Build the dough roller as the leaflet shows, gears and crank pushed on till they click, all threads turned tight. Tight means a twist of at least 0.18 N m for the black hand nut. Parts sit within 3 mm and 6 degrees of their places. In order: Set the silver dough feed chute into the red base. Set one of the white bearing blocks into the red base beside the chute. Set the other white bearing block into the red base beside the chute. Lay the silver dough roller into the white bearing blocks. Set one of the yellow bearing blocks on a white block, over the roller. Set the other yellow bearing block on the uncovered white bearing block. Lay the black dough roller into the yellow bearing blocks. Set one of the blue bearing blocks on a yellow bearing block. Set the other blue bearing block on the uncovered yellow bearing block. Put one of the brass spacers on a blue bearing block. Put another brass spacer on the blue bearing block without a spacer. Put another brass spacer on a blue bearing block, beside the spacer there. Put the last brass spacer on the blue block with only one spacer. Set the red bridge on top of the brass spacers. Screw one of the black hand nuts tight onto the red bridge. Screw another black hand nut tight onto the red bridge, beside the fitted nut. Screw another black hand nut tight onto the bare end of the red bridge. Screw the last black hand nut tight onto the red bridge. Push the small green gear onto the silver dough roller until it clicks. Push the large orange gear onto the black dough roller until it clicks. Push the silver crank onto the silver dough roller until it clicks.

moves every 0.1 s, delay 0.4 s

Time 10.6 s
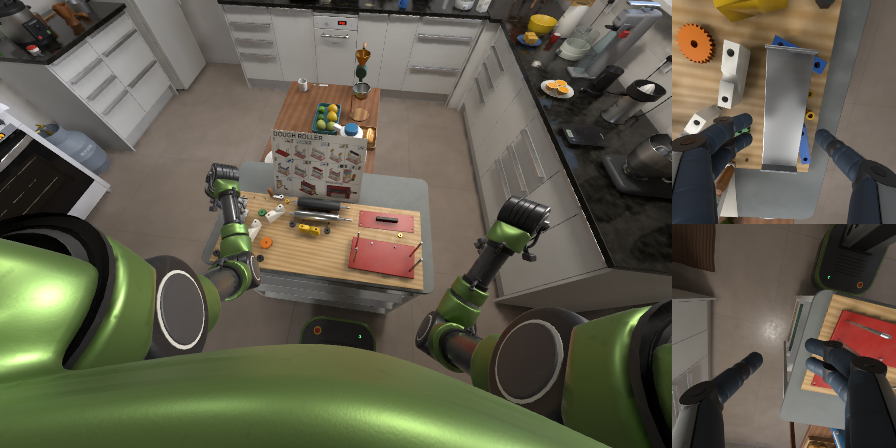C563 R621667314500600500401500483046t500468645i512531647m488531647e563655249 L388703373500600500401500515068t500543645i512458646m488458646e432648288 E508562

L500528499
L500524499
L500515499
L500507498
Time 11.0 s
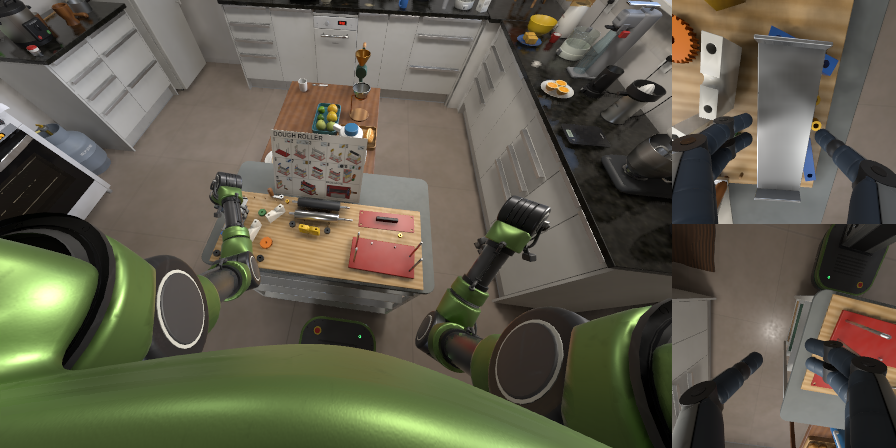C563 R621667314500600500401500483046t500468645i512531647m488531647e563655249 L388714373501600500401501516068t500543645i512458646m488458646e432648288 E508562

hold
hold
hold
L500500499t500496500i500504500m500504500
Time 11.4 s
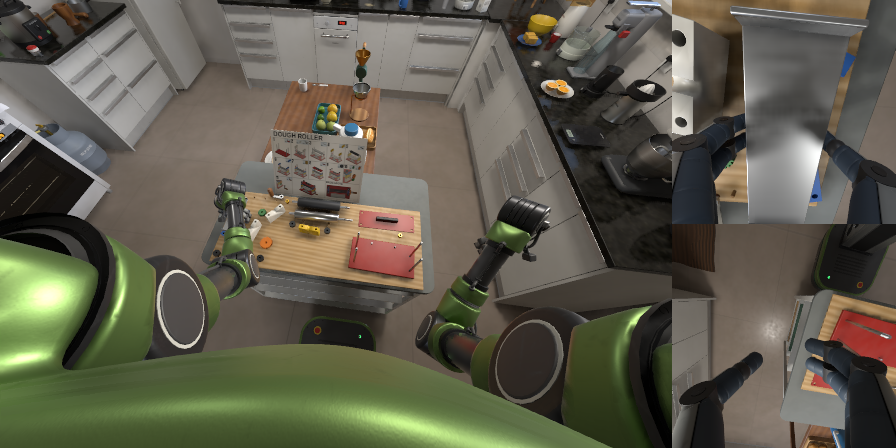C563 R621667314500600500401500483046t500468645i512531647m488531647e563655249 L388722372501600500401501516068t500543645i512458646m488458646e432648289 E508562

Lt500495500i500505500m500505500
Lt500495500i500505500m500505500
Lt500495500i500505500m500505500
Lt500495500i500505500m500505500
Lt500495500i500505500m500505500
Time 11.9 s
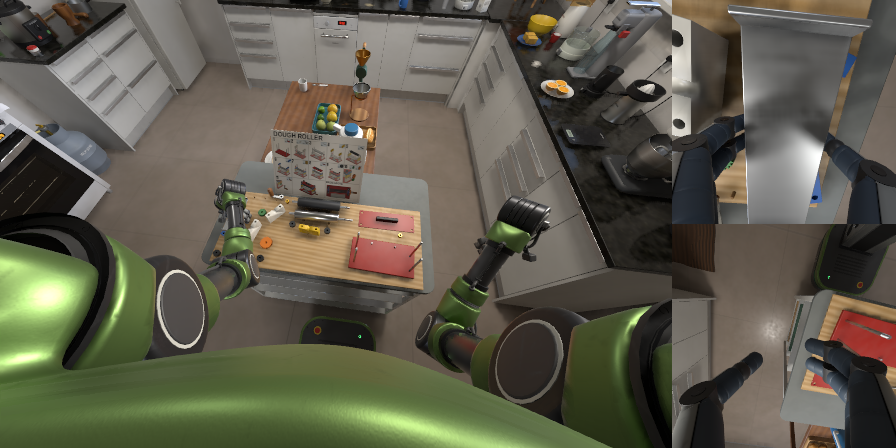C563 R621667314500600500401500483046t500468645i512531647m488531647e563655249 L388722372501600500401500516064t500541645i512460646m488459646e432648289 E508562

Lt500495500i500505500m500505500
Lt500495500i500505500m500505500
Lt500495500i500505500m500505500
Lt500495500i500505500m500505500
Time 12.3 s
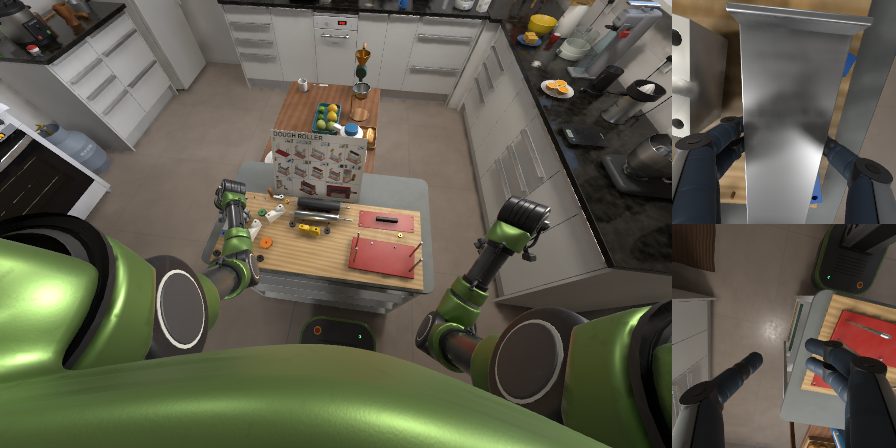C563 R621667314500600500401500483046t500468645i512531647m488531647e563655249 L388722372501600500401500516053t500535645i512465646m488465646e432648289 E508562

Lt500495500i500505500m500505500
L500500499t500495500i500505500m500505500
L500501499t500495500i500505500m500505500
L500503499t500495500i500505500m500505500
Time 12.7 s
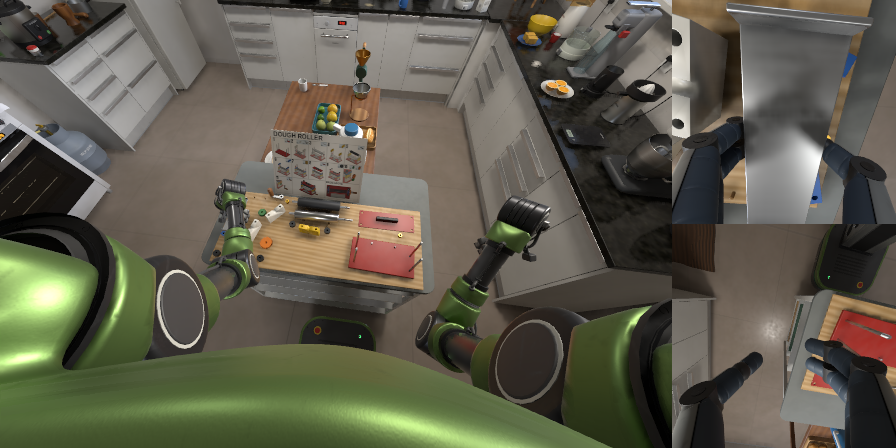C563 R621667314500600500401500483046t500468645i512531647m488531647e563655249 L388722372501600500401500516041t500529645i512471647m488471647e432648289 E508562

L500504499t500495500i500505500m500505500
L500505499t500495500i500505500m500505500
Lt500495500i500505500m500505500
Lt500495500i500505500m500505500
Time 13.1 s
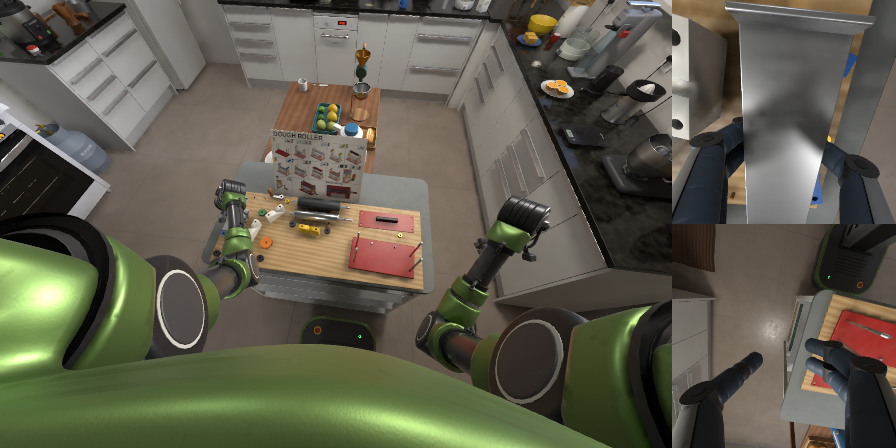C563 R621667314500600500401500483046t500468645i512531647m488531647e563655249 L388722372501600500401500516029t500523645i512477647m488477647e432648289 E508562

Lt500495500i500505500m500505500
Lt500495500i500505500m500505500
Lt500495500i500505500m500505500
Lt500495500i500505500m500505500
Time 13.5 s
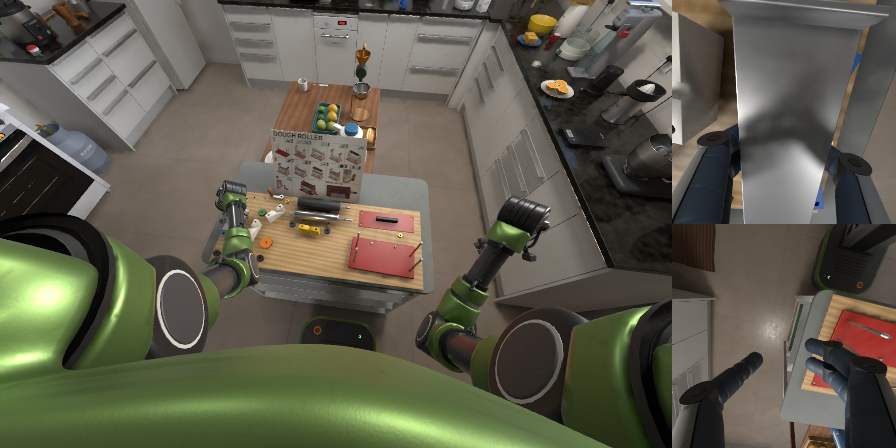C563 R621667314500600500401500483046t500468645i512531647m488531647e563655249 L388724372501600500401500516018t500517645i512482647m488482647e432647290 E508562

Lt500495500i500505500m500505500
Lt500497500i500505500m500505500
Lt500496498i500503498m500503498
L501498499t500491495i500507496m500507496
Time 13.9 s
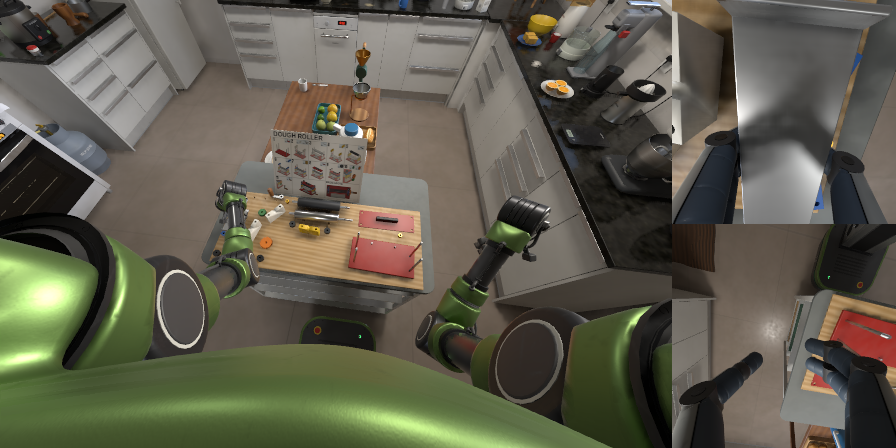C563 R621667314500600500401500483046t500468645i512531647m488531647e563655249 L388724372501600500401500516006t500511645i512488647m488488647e432647290 E508562

L502489500t500485492i500511494m500511494
L506476502t500485492i500512495m500512495
L518464507
L533458512
L547457516
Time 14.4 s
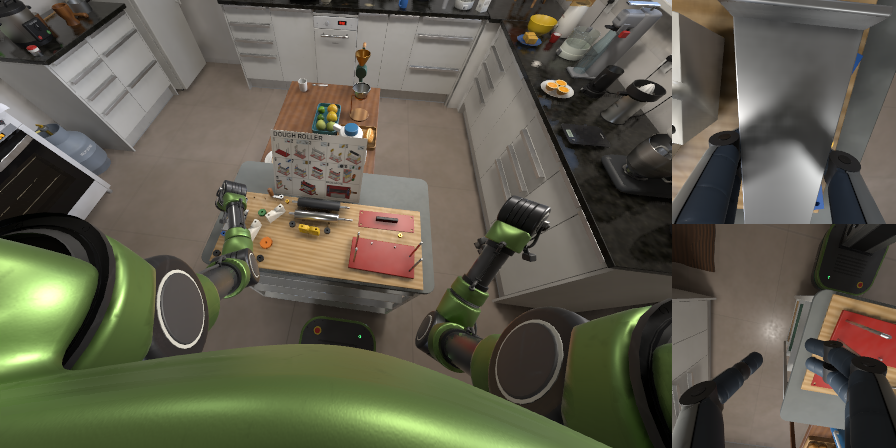C563 R621667314500600500401500483046t500468645i512531647m488531647e563656249 L388724372501600500401500516002t500509645i512490647m488490646e431647290 E508562

L555459515500502500500
L560463513500508500500
L563468509500514500500
L565472505500520500500
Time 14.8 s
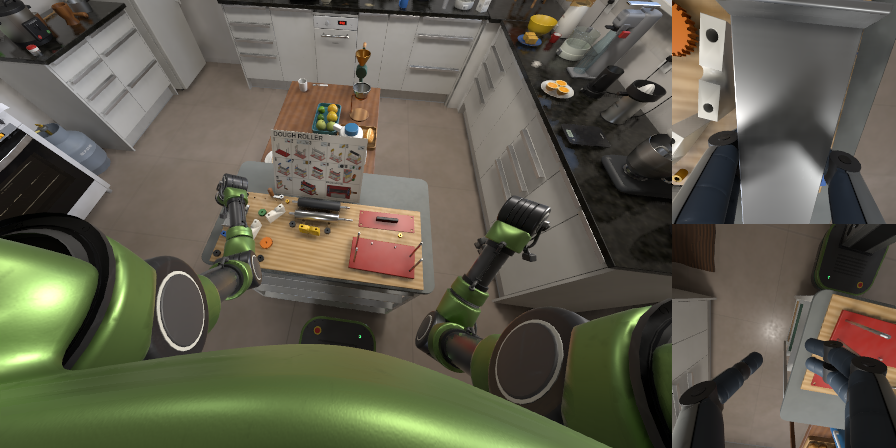C563 R621667314500600500401500483046t500468645i512531647m488531647e563656249 L393715375501600501401500516001t500508645i512490646m488490646e434648289 E508562

L566475502500522500500
L567478500499523499500
L568481498499523499500
L569485496500523499500
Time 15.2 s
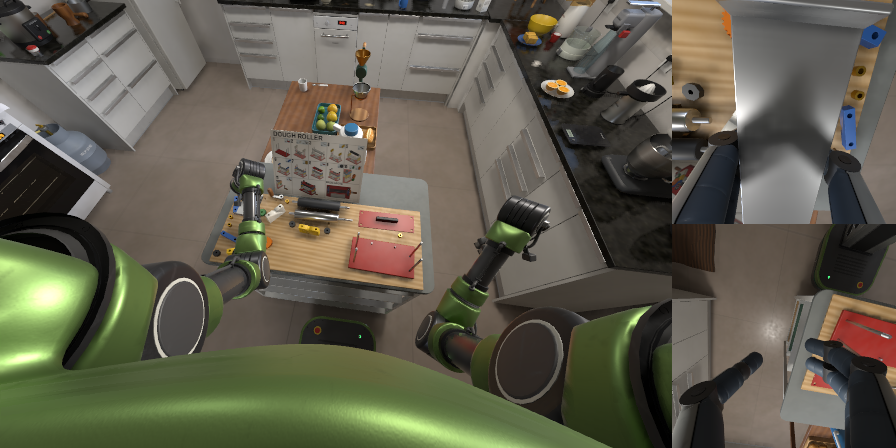C563 R621667314500600500401500483046t500468645i512531647m488531647e563655249 L412702379500600501403500523001t500508645i512490646m488490646e440648289 E508562

L569488494500523500500
L569490492500523500500
L569491491500523500500
L570494489500522499500
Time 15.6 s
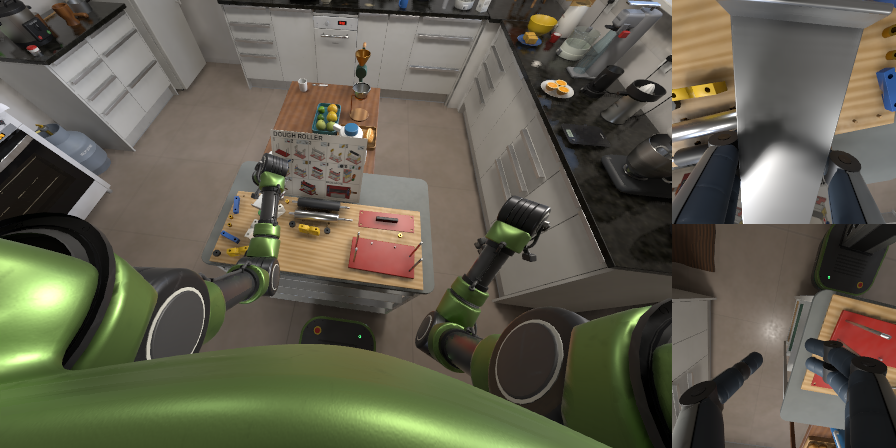C563 R621667314500600500401500483046t500468645i512531647m488531647e563656249 L435694380500600500412500548001t500508645i512490646m488490646e446650286 E508562

L570496487500522499500
L569499485500522499500
L568500484500522499500
L567502482500522499500
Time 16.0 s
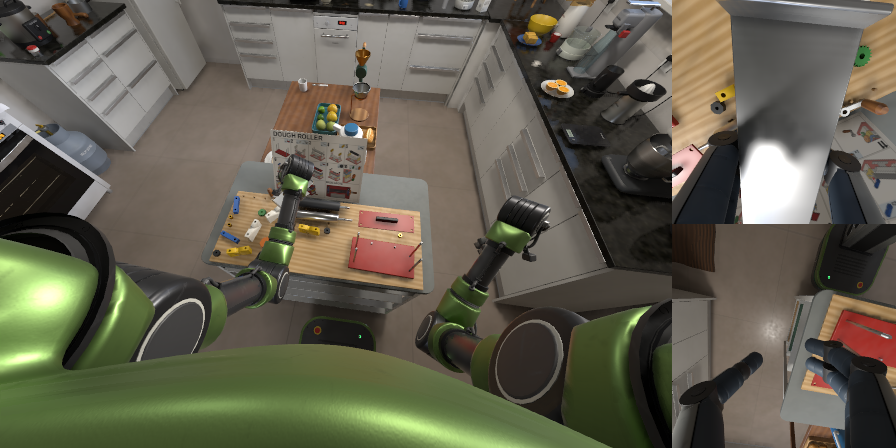C563 R621667314500600500401500483046t500468645i512531647m488531647e563655249 L459691378499600500428500570001t500508645i512490646m488490646e452651283 E508562

L567504481500523499500
L567506479500523500500
L566508478500523500500
L565510475500524499500
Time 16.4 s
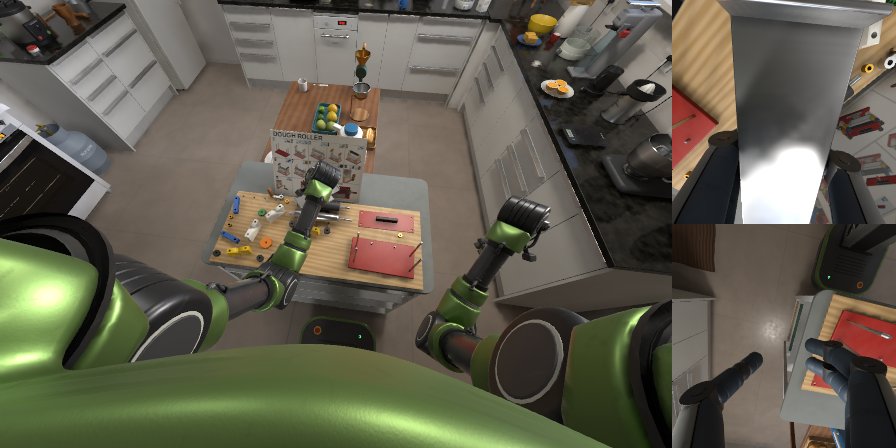C563 R621667314500600500401500483046t500468645i512531647m488531647e562656249 L483690374500600500449500586001t500508645i512490646m488490646e458651281 E508562

L563512473500525499500
L561516471500526499500
L560518469500525499500
L556522466500521499500
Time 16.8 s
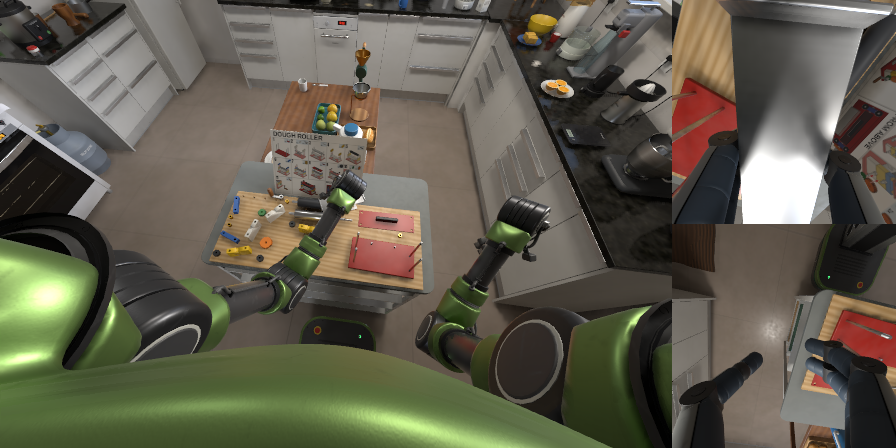C563 R620667314500600500401500483046t500468645i512531647m488531647e562655249 L506692367499600500474500597001t500508645i512490646m488490646e464650279 E508562

L553525463500515499500
L546528460500509499500
L539530460
L526529468
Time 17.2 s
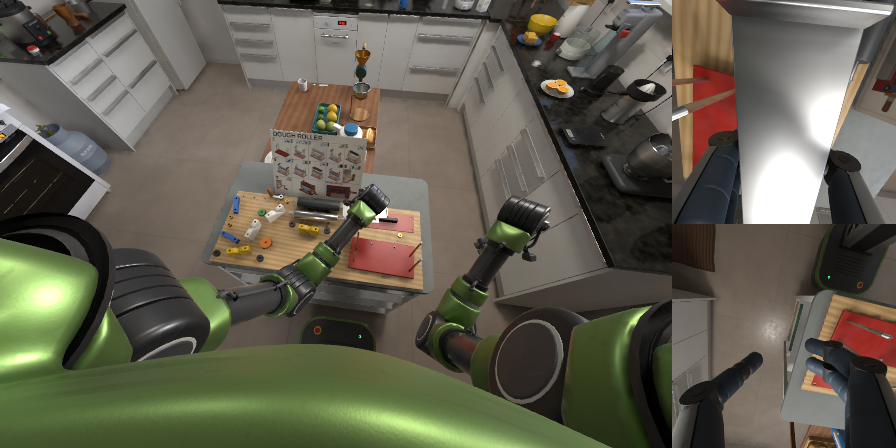C563 R620667314500600500401500483046t500468645i512531647m488531647e562655249 L528698358499600500504500600001t500508645i512490646m488490646e469650277 E508562

L514525479
L504516490
L500507496
L499501499
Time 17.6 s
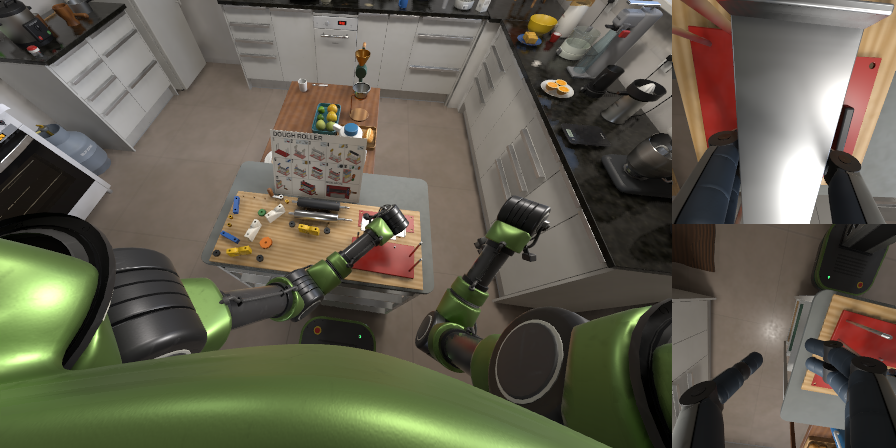C563 R620667315500600500401500483046t500468645i512531647m488531647e562655249 L545707345500600500518500598001t500508645i512490646m488490646e474649274 E508562

hold
hold
hold
hold
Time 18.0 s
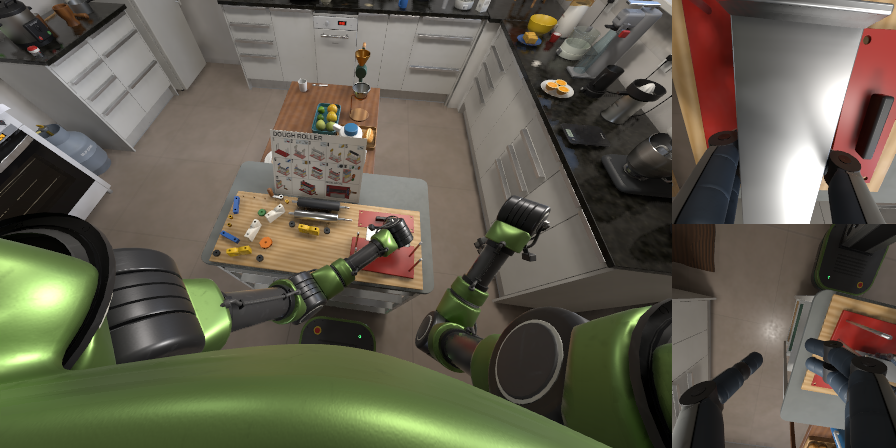C563 R620667315500600500401500483046t500468645i512531647m488531647e562655249 L549714340500600500518500598001t500508645i512490646m488490646e475649273 E508562

L498499499
L497499499
hold
L498498499
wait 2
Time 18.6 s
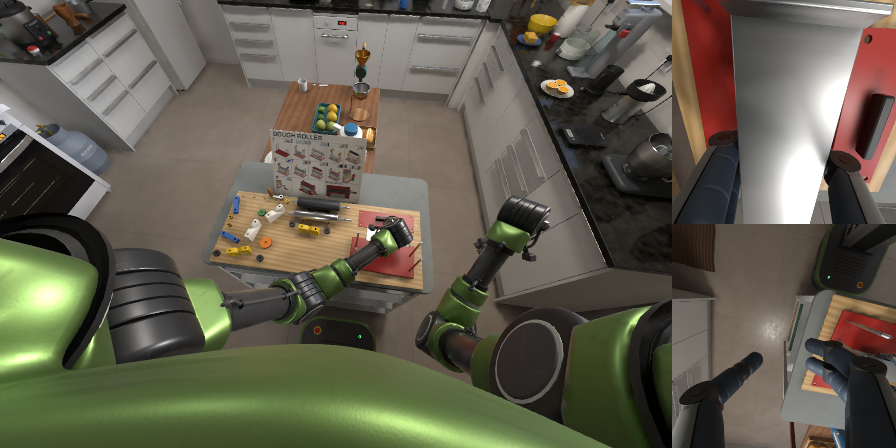C563 R620667315500600500401500483046t500468645i512531647m488531647e562655249 L549714340500600500518500598001t500508645i512490646m488490646e475649273 E508562

hold
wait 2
Lt500487494i500512495m500512495
hold
hold
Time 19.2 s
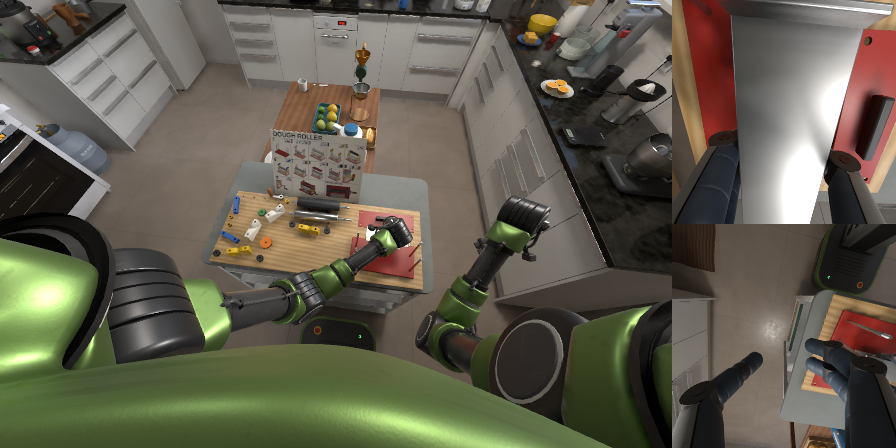C563 R620667315500600500401500483046t500468645i512531647m488531647e562655249 L548714340500600500518500598001t500508645i512491646m488491646e475649273 E508562

L500503500499500500500
L500507500498500500500
L500509500
L500508499
L500507499
L499506499500500500500
L500508499
L500508499
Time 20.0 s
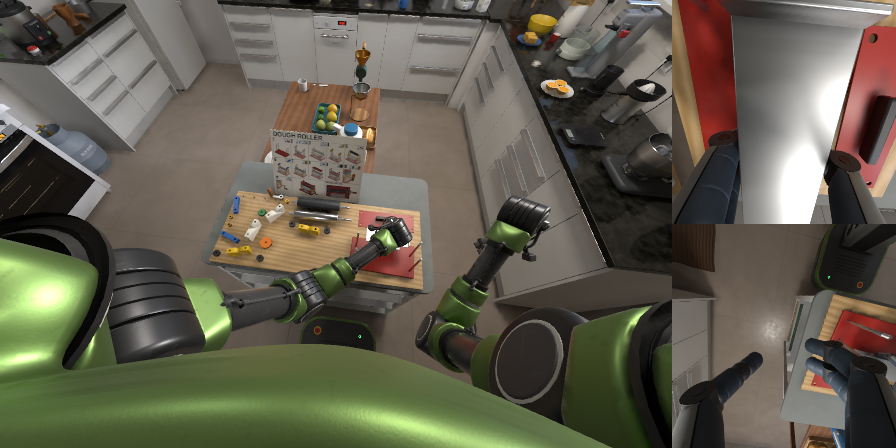C563 R620667315500600500401500483046t500468645i512531647m488531647e562655249 L549716341500600498518502598001t500508645i512491646m488491646e476648274 E508562

hold
L500502499
hold
hold
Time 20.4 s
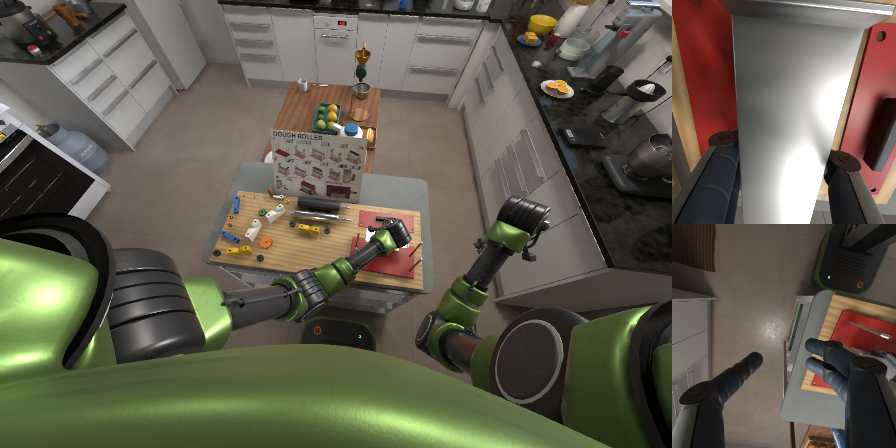C563 R621667315500600500401500483046t500468645i512531647m488531647e563656249 L549719341500600498518502598001t500508645i512491646m488491646e477648274 E508562

hold
Lt500490495i500509496m500509496
L500499499t500497499i500503499m500503499
Lt500501500i500499500m500499500
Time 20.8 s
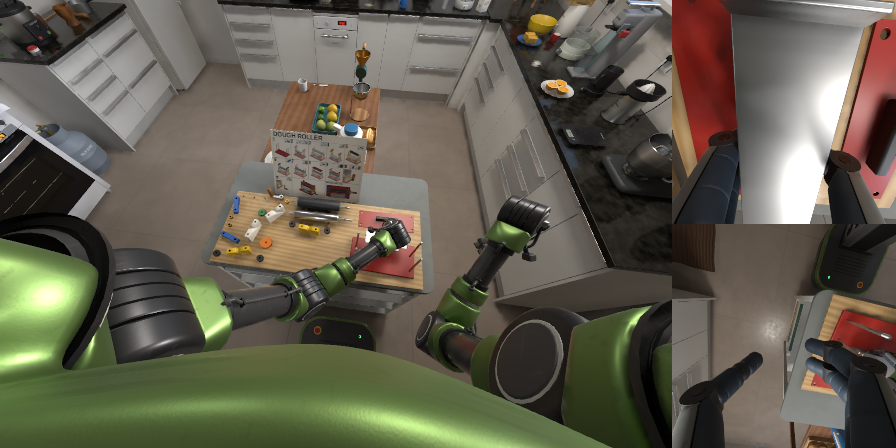C563 R621667315500600500401500483046t500468645i512531647m488531647e562655249 L549720341500600498518502598001t500508645i512491646m488491646e477648274 E508562

Lt500502500i500498500m500498500
Lt500503500i500497500m500497500
Lt500504500i500496500m500496500
Lt500513500i500488500m500488500
Lt500520500i500481500m500481500
Lt500526500i500475500m500475500
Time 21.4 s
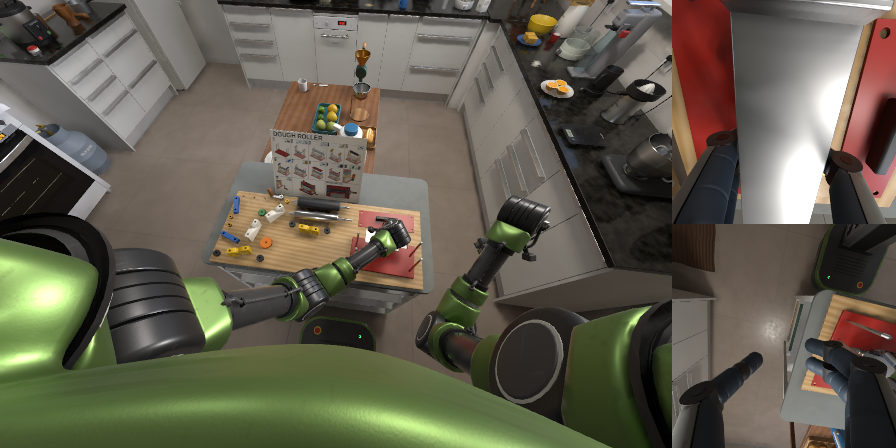C563 R620667315500600500401500483046t500468645i512531647m488531647e562655249 L549720341500600498518502598005t500511645i512488646m488488646e477648274 E508562

Lt500522500i500479500m500479500
hold
hold
hold
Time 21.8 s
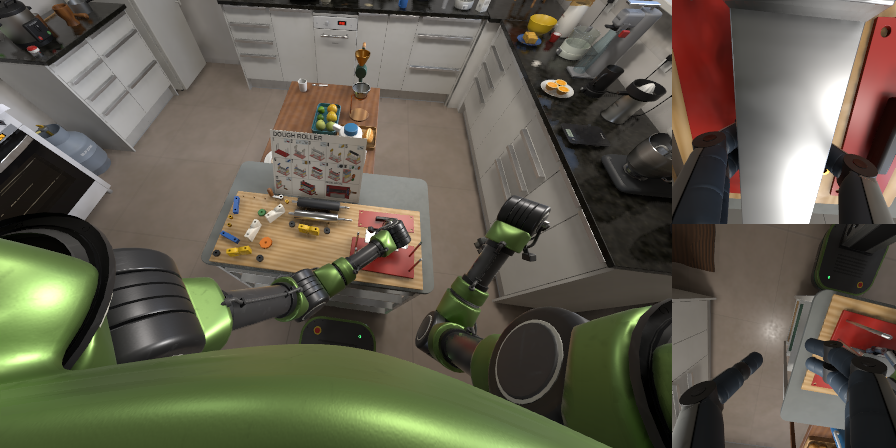C563 R620667315500600500401500483046t500468645i512531647m488531647e562655249 L549720341500600498518502598035t500526645i512474647m488474647e477648274 E508562

hold
hold
hold
hold
L499497499
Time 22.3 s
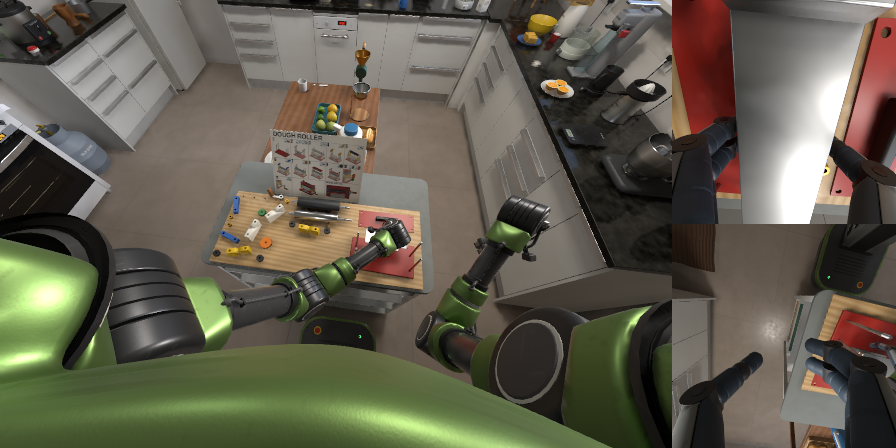C563 R620667315500600500401500483046t500468645i512531647m488531647e562655249 L549720341500600498518502598069t500544645i512458647m488458647e477648274 E508562

L499488499
L499476499
L499461499
L498452501500499500500
L494452514500493500500
L488460528500486500500
L474472539500481501500
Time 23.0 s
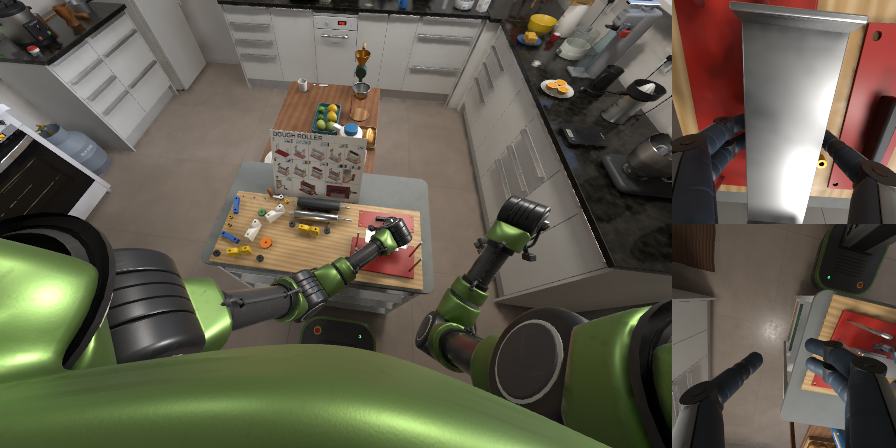C563 R620667315500600500401500483046t500468645i512531647m488531647e562655249 L549716341500600498518502598069t500544645i512457647m488458647e476648274 E508562

L461482542500480500500
L449490538500482500500
L443493534501484500500
L439496529501485501500
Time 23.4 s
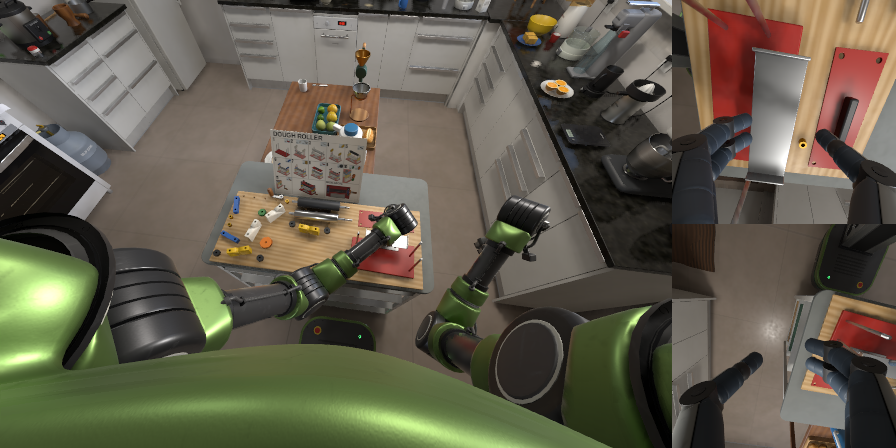C563 R620667315500600500401500483046t500468645i512531647m488531647e562656250 L547701347501600498508502600069t500544645i512457647m488458647e477648276 E508562

L438498526501486501500
L437500523501487501500
L437500522500488500500
L436501520500489500500
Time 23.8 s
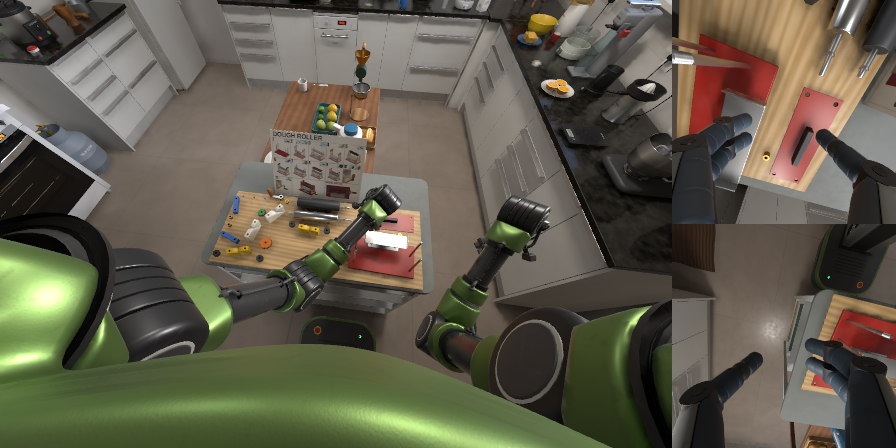C563 R620667314500600500401500483046t500468645i512531647m488531647e562655249 L530697359501600498487502599069t500544645i512457647m488458647e473647280 E508562

L435501519500489500500
L434503517501490501500
L434503516501489501500
L435503514501489501500
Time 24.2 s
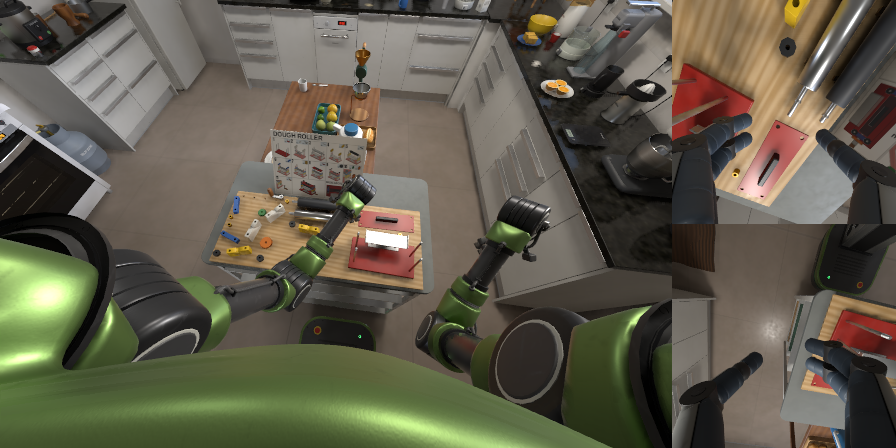C563 R620667315500600500401500483046t500468645i512531647m488531647e562655249 L509697368501600499472502596069t500544645i512457647m488458647e466649281 E508562

L434504513500489501500
L434505511500490501500
L434505510501490500500
L434506508501489500500
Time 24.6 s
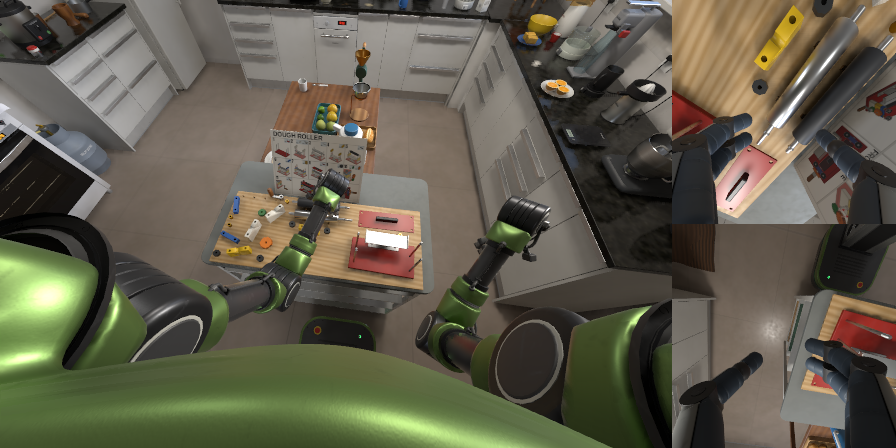C563 R621667314500600500401500483046t500468645i512531647m488531647e563655249 L487698374501600499460501592069t500544645i512457647m488458647e459651280 E508562

L434507507501489501500
L433508504500489501500
L434509502500489501500
L436509499501488501500
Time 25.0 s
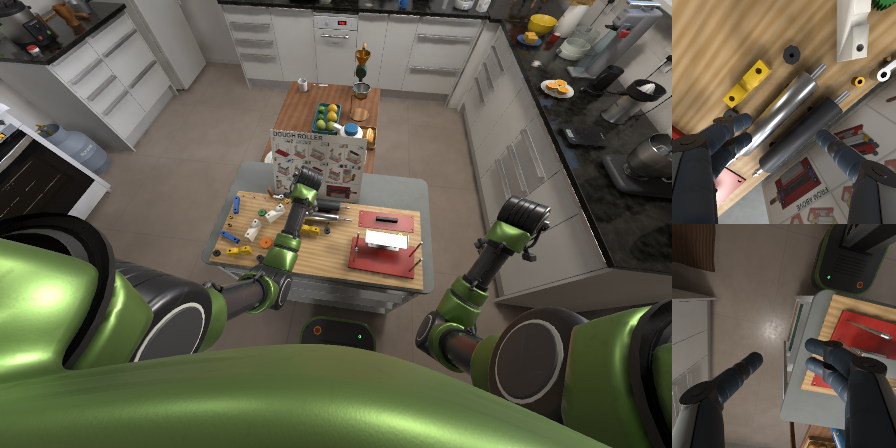C563 R621667314500600500401500483046t500468645i512531647m488531647e563655249 L465700378501600499449501586069t500544645i512457647m488458647e453652280 E508562

L442511497501489501500
L457513497501492501500
L474515497500495500500
L489511498
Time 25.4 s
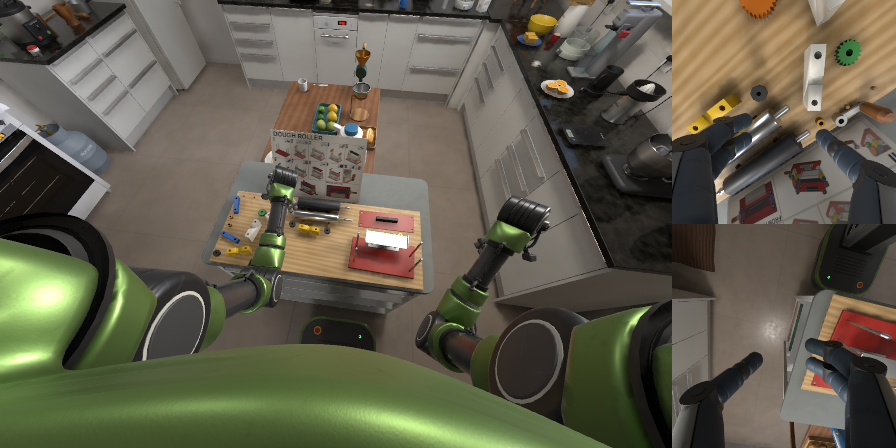C563 R621667314500600500401500483046t500468645i512531647m488531647e563655249 L442703380501600499438501578069t500544645i512457647m488458647e447652280 E508562

L496505499
hold
hold
hold
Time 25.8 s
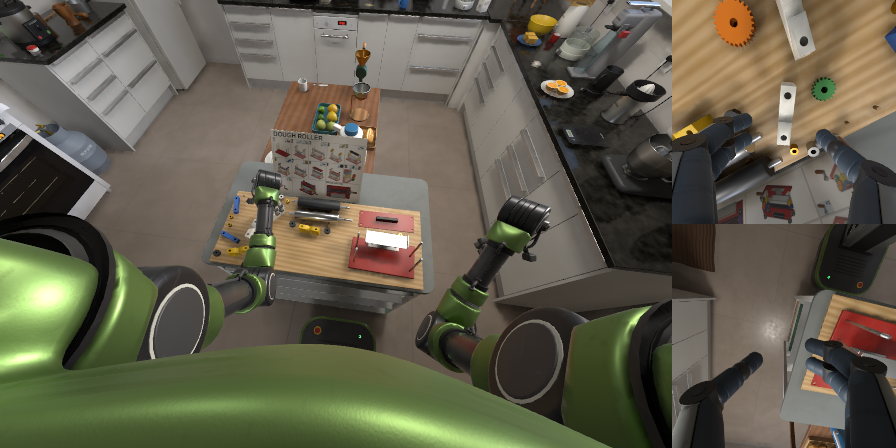C563 R621667314500600500401500483046t500468645i512531647m488531647e563655249 L429707380501600500431500572069t500544645i512457647m488458647e444652280 E508562

hold
hold
L501500499
hold
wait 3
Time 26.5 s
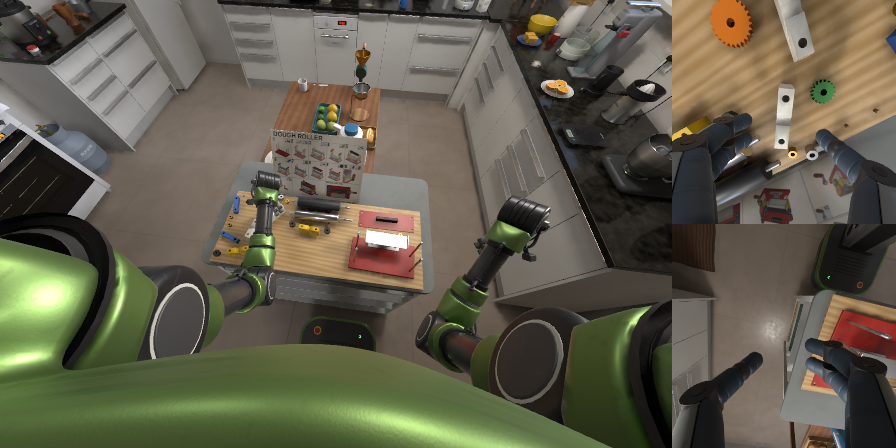C563 R621667314500600500401500483046t500468645i512531647m488531647e563655249 L428708380500600500431500572069t500544645i512457647m488458647e443652280 E508562

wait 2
Lt500491500i500508500m500508500
Lt500488500i500512500m500512500
Lt500488500i500512500m500512500
Lt500496500i500503500m500503500
Lt500495499i500504499m500504499
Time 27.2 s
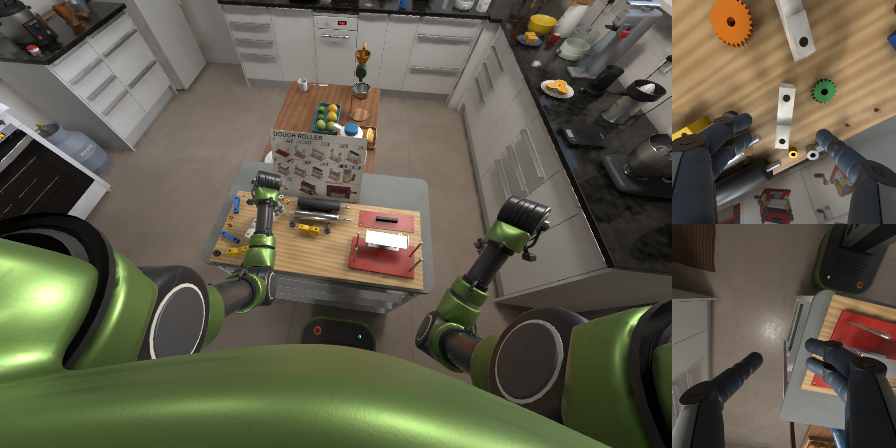C563 R621667314500600500401500483046t500468645i512531647m488531647e563655249 L428708380500600500431500572069t500544645i512458647m488458647e443652280 E508562

Lt500497500i500503500m500503500
Lt500496500i500505500m500505500
Lt500500501i500501500m500501500
Lt500494499i500505499m500505499
Lt500498500i500502500m500502500
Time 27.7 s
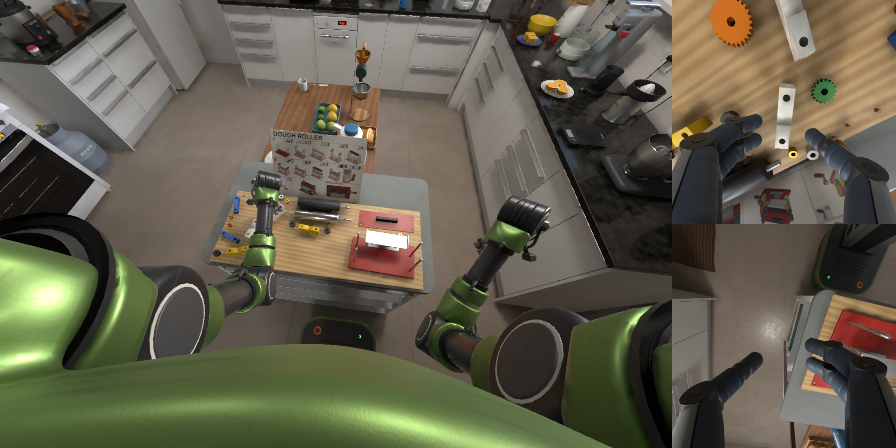C563 R621667314500600500401500483046t500468645i512531647m488531647e563655249 L428708380500600500431500572045t500531645i512469646m488469646e443652280 E508562

Lt500494499i500504500m500504500
Lt500501501i500499501m500499501
L499505499i500500501m500500501
L499516499500500501500i500499500m500499500
L499525499
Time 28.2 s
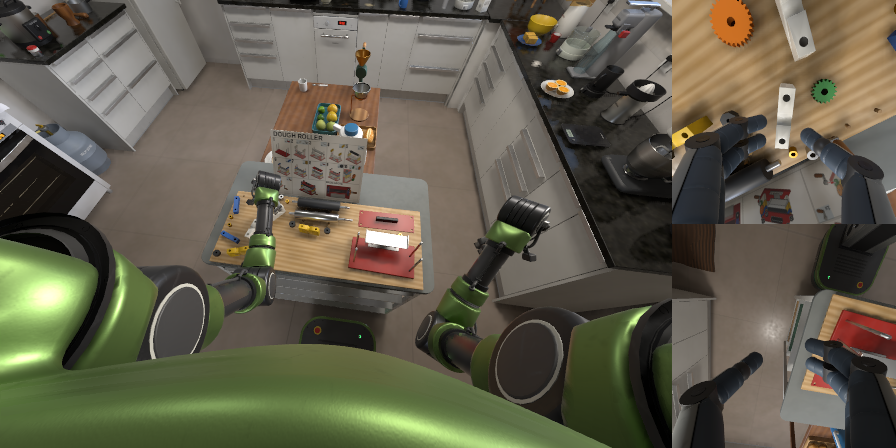C563 R621667314500600500401500483046t500468645i512531647m488531647e563655249 L428708380500600500431500572035t500526645i512474646m488474646e443652280 E508562

L500528499
L500522499
L500513499
hold
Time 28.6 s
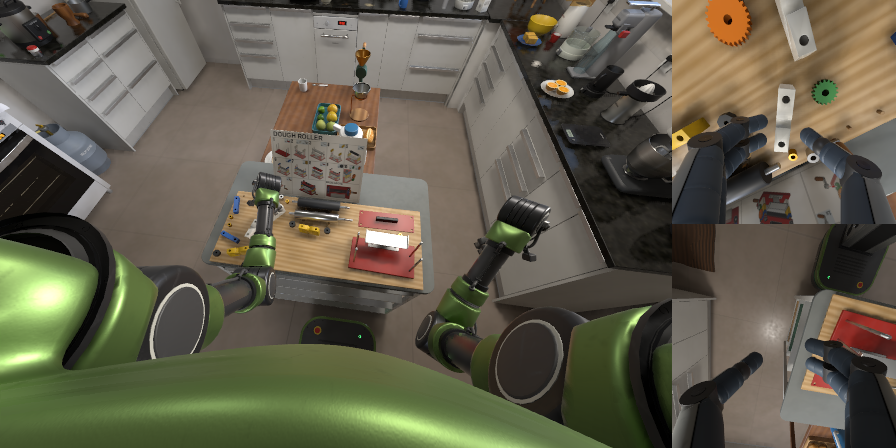C563 R621667315500600500401500483046t500468645i512531647m488531647e563655249 L428711380500600500430500572036t500527646i512474647m488474647e443652281 E508562

hold
hold
Lt500495499i500504500m500504500
L500500499t500494499
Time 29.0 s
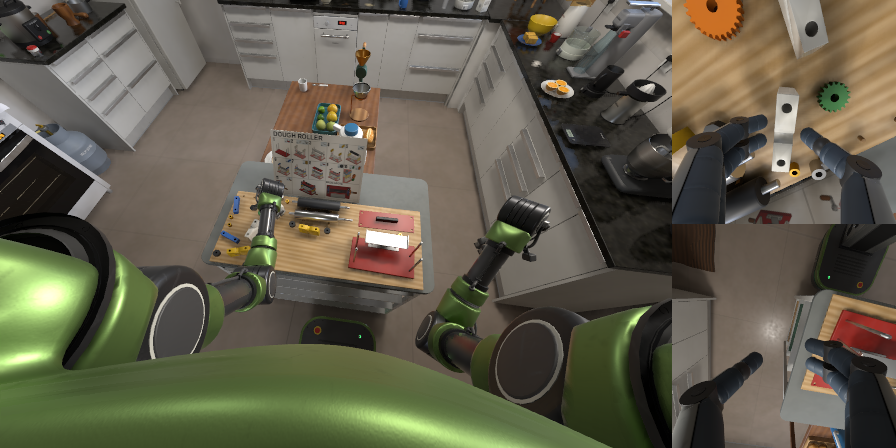C563 R621667314500600500401500483046t500468645i512531647m488531647e563655249 L428719380499600500431500572036t500527646i512474646m488474646e444652281 E508562

Lt500495500i500504500m500504500
Lt500496500i500504500m500504500
Lt500496500i500504500m500504500
Lt500495500i500504500m500504500
Lt500496500i500504500m500504500
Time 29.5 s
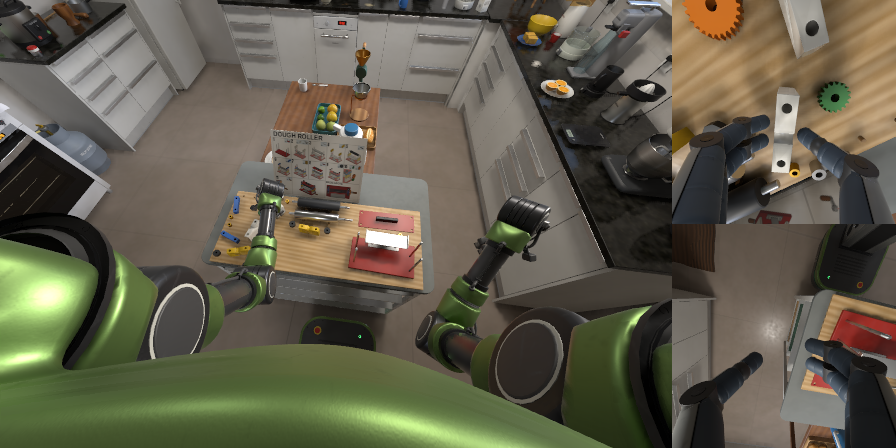C563 R621667314500600500401500483046t500468645i512531647m488531647e563655249 L428719380499600500431500572028t500522645i512477646m488477646e444652281 E508562

L499500499t500496500i500504500m500504500
Lt500501500i500505500m500505500
L499498499t500497499i500502499m500502499
L500488499501499499500t500492497i500505498m500505498
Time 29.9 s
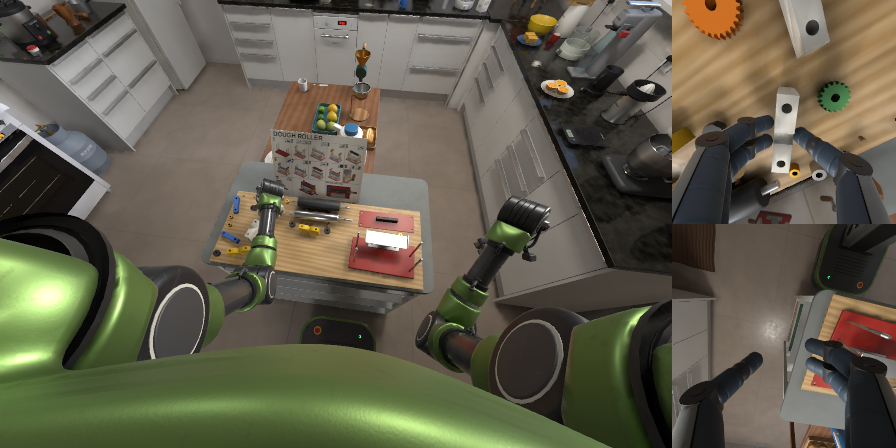C563 R621667314500600500401500483046t500468645i512531647m488531647e563655249 L428719380499600500431500572019t500518645i512481646m488481646e444652281 E508562

L502476499502497497500t500486494i500507497m500507497
L507464498507491489500i500508497m500508497
L513458497511484481500t500488495i500509497m500509497
L520456494514478474500t500489496i500510497m500510497
L526456493515475471500
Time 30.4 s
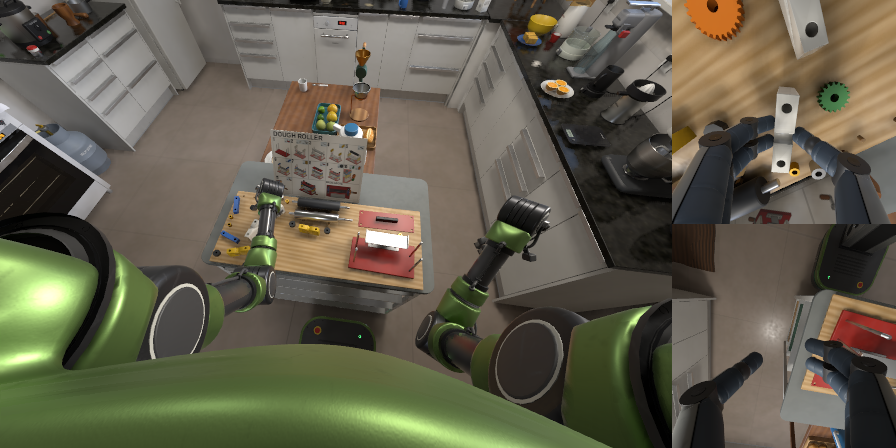C563 R621667314500600500401500483046t500468645i512531647m488531647e563655249 L428717380500600500430500572016t500516645i512483646m488483646e443652281 E508562

L532459490514474470500
L537462488513473469500
L541465486511472468500
L545467484509471467500
